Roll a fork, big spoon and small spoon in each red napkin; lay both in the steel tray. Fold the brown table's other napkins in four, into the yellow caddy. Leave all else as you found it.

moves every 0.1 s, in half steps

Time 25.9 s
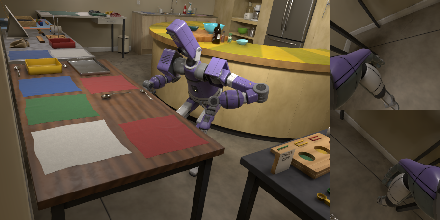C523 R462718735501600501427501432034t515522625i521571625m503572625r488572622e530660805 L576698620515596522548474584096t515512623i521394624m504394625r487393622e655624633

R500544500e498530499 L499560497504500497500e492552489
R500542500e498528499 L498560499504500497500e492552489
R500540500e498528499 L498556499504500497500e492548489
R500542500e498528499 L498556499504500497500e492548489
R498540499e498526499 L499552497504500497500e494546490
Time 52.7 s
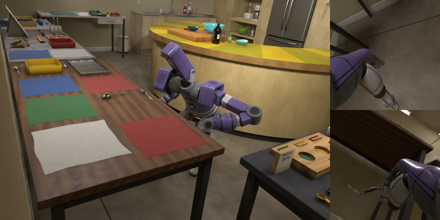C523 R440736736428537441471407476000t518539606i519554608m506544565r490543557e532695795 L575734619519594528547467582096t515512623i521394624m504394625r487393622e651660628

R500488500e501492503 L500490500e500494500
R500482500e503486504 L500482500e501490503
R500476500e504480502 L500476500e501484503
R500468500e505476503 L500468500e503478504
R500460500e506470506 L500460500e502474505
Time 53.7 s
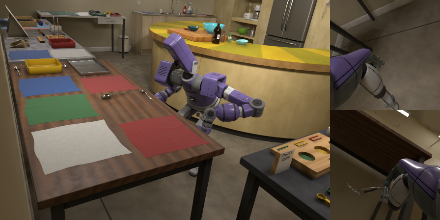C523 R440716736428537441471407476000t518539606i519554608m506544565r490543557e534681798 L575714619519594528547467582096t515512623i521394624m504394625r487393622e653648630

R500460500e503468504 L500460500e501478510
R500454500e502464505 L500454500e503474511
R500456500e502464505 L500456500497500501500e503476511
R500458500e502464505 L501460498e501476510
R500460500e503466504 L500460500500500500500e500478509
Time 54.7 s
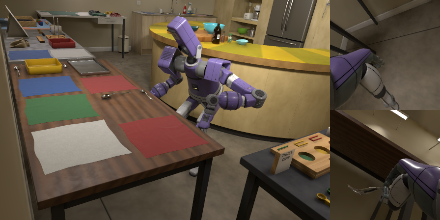C523 R440694736428537441472407477000t518539606i519554608m506544565r490543557e535662800 L575692618519594527547467582096t515512623i521394624m504394625r487393622e653634636

R500458500e503464504 L500458500e500472509
R500462500e501466503 L498460499e498472508
R501462498e501466503 L500462500e498470508
R501456498e503464504 L500458500e498468508
R500458500e503464504 L500458500e499468506
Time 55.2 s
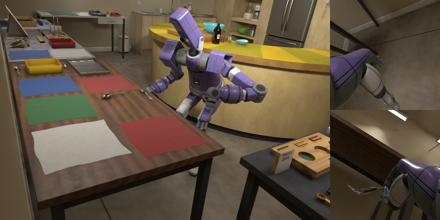C523 R440682736428537441472407477000t518539606i519554608m506544565r490543557e536653801 L575680619519595527547467582096t515512623i521394624m504394625r487393622e653626638

R499460502t500503499i501496498e500466504 L500462500e499470506
R500460500e500466504 L500462500e499470506
R500466500e501468503 L500466500e499472506
R500466500e500468500 L500464500e497470505
R500460500e501464503 L500460500e497466505
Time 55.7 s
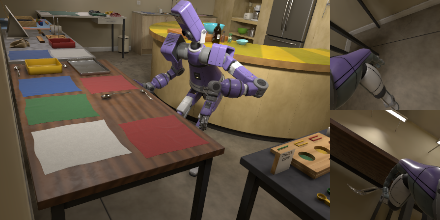C523 R440672736428537441472407477000t518539607i519553608m506544565r490543557e536644802 L575670618519595527547467582096t515512623i521394624m504394625r487393622e653618639

R500456500e503464504 L500458500e498466504
R500460500e503466504 L500460500e498468504
R500462500e502468501 L500462500e498470504
R500462500e501466503 L500462500e498468504
R500460500e501466503 L500460500e498468504
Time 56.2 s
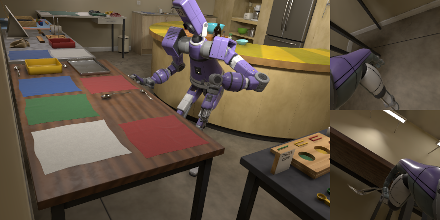C523 R440661736428537441472407477000t518539607i519553608m506544565r490543557e537634803 L575659618519595527547467582096t515512623i521394624m504394625r487393622e652609640

R500458500e501464503 L500458500e498468504
R500460500e502466501 L501462498e498468504
R500460500e502466501 L501460498e499466502
R500462500e502466501 L500462500e497466501
R500462500t500504498e502466501 L500462500e496468503
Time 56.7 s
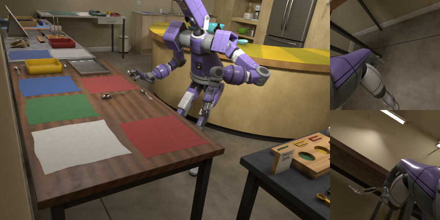C523 R440651736428537441472407477000t518539607i519553608m506544565r490543557e537625803 L575649618519594527547467582096t515512623i521394624m504394625r487393622e652600641

R500458500e503464504 L498458499e496466503
R500458500e503464504 L498458499e496466503
R500460500e501464503 L500460500e498466504
R500460500e502464501 L502462501e498466504
R500466500e500466500 L502466501e499468506
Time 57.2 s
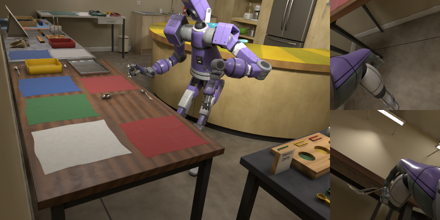C523 R440640736428537441472407477000t518539607i519553608m506544565r490543557e538615804 L575638618519594527547467582096t515512623i521394624m504394625r487393622e651591642

R500474500e499468497 L500474500e497470505
R502480501e500474500 L500480500e497476505
R502488501501500498500e502484501 L501488503501500498500e498488504
Le497498501
L500496500500500500500
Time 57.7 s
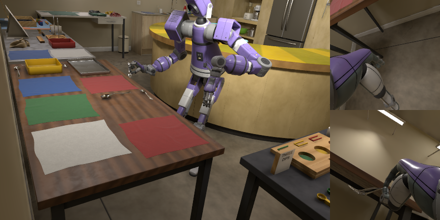C523 R440636736428538441471407476000t518539607i519553608m506544565r490543557e538609804 L575634619519594527547467582096t515512623i521394624m504394625r487393622e651586643

hold
hold
hold
R500496500 L501496498
R498484499e501490498 L499484497e498494504
R498466499499500502500e501476498 L499466497499500502500e495484509
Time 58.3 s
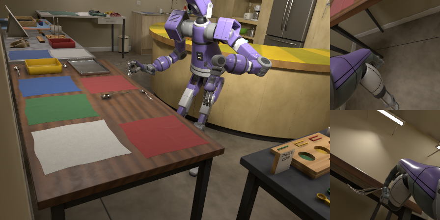C523 R440635736428537441471407476000t518539607i519553608m506544565r490543557e538609804 L575633618519594527547467582096t515512623i521394624m504394625r487393622e651586644

R498452499e502466501 L496452498e494472511
R498448499e504462502 L498448499e494468508
R499448497498500499500e504460502 L500448500e495466509
R502460501e501462503 L501460503e495470513
R503478504501500498500e500468500 L504480502e496478516
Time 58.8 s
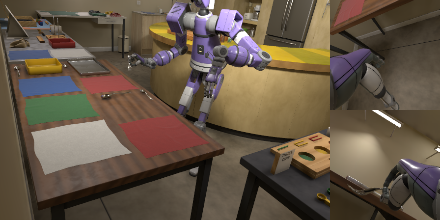C523 R440621736428536441471407477000t518539607i519553608m506544565r490543557e539599804 L575619618518595527547468582096t515512623i521394624m504394625r487393622e649577646

R503496504503500499500 L503500504501500498500e496494512
R502504501 Le495502504
hold
hold
hold
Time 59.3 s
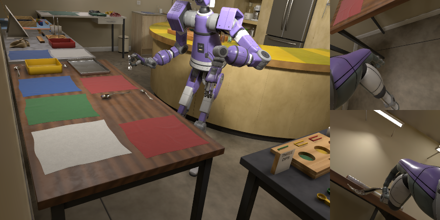C523 R440622736428537441471407476000t518539607i519553608m506544565r490543557e539597804 L575620619519594527547467582096t515512623i521394624m504394625r487393622e649577648

Re505504496
Re514512483
Re522518471
Re523520465
Re524520460
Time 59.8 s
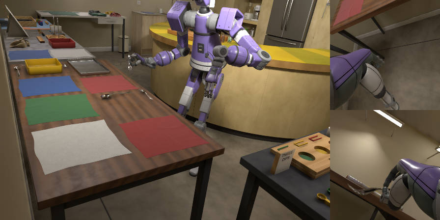C523 R440621736428537441471407476000t518539607i519553608m506544565r490543557e543600799 L575620619519594527547467582096t515512623i521394624m504394625r487393622e649577648

Re521518461
R497496496e515516463 L498498499
R488484484e501512478 L498488499499500502500
R478470470500498500500e483510493 L496476498496502503500
R469460456t501505498e469508499 L495468497495502504500
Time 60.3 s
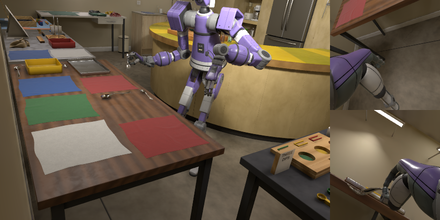C523 R437618732429538441471407476000t518539607i519553608m506544565r490543557e544604792 L575616618518595526548469582096t515512623i521394624m504394625r487393622e649576648

R463450446501498498500e458508498 L493460496495504504500
R465448443501498498500 L491458495495504504500
R469452443501496498500 L490462497494504506500
R472452442 L490462497493502505500
R477452442500498500500 L490462497494502503500
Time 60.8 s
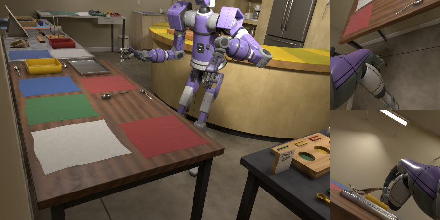C523 R429606718431539439471408475000t518539607i519553608m506544565r490543557e532606791 L572607617514597520551475582096t515512623i521394624m504394625r487393622e649573646

R480456444500498500500 L488466496495504504500
R486460445501498498500 L488468496494504506500
R492462448501496498500 L490470497494502506500
R498464449 L490472497494502506500
R505468453502498501500 L488476496495504504500
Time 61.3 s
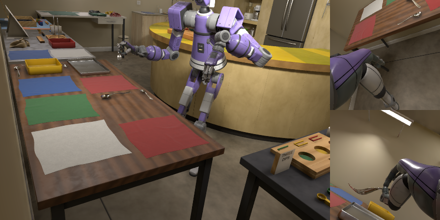C523 R426594701432540438470408473000t518539607i519553608m506544565r490543557e521607787 L569598616510598514555483582096t515512623i521394624m504394625r487393622e647572644

R511472454503498499500 L488480496495504504500
R517474457501496498500 L488482498495504504500
R523478458 L488482498495502504500
R525478457501496498500 L488484498495502504500
R528480456501496498500 L486484497496502503500
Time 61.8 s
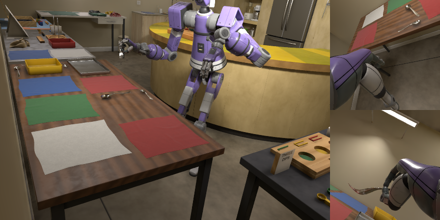C523 R431588689435542437470409471000t518539607i519553608m506544565r490543557e516609783 L566593615507599510558488581096t515512623i521394624m504394625r487393622e645572642

R530480453501496498500 L484484496496504503500
R530482453501496498500 L484486496
R533482452503496499500 L486486497496502503500
R535482451503496499500 L486486497496502503500
R538482450501496498500 L483486498496502503500
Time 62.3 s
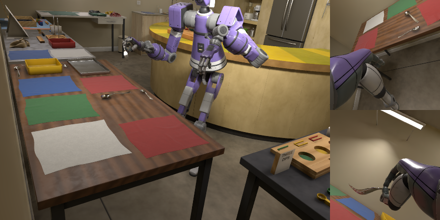C523 R441583676437543435470410469000t518539607i519553608m506544565r490543557e514611776 L561589614505600507560492580096t515512623i521394624m504394625r487393622e641572640

R542484448500496500500e495508468 L483488498496502503500
R544486449501494498500e498508465 L483490498496504503500
R546486448e503508461 L481490497496504503500
R549486447501496498500e503506461 L481490497496502503500
R552488446501496498500e499504463 L480492499498502504500
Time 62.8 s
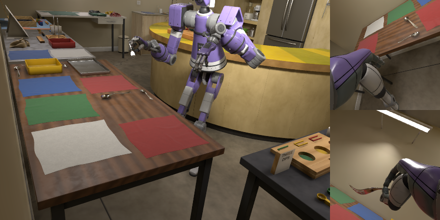C523 R453579662440545434470411467000t518539607i519553608m506544565r490543557e515613765 L556586613503600503562496578096t515512623i521394624m504394625r487393622e636573638

R555492448501496498500e495502468 L480494499498502504500
R561492446503496499500e489500469 L480492499496502503500
R562494447503496499500e484498471 L480494499496502503500
R563496450501494498500t501505497i500497499e478496473 L480496499496502503500
R548500465e478496481 L485500499496502503500
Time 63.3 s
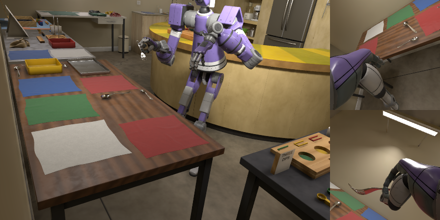C523 R470578648443546432470411465000t518539607i519553608m506544565r490543557e512613756 L551585612501600501564499577096t515512623i521394624m504394625r487393622e632574636

R533500477e480496487 L491500500
R517498489
hold
L500500500
hold
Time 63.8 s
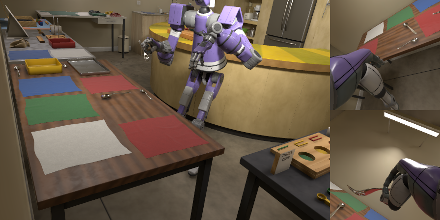C523 R473578646443547432470411464000t518540607i519553608m506544565r490543557e510612754 L550585612500600500564500577096t515512623i521394624m504394625r487393622e631574636

B502501499
B509503496
B521505489
B535508482
B547511476
